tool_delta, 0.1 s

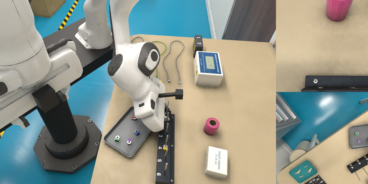R -193 380 292, 0 100 0, 67 0 74, 80. L 104 683 502, 61 79 -6, -10 0 -99, 27. Camera 725, 0 75 66, 100 0 0

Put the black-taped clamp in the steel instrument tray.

R500500500 L501500499500500500473
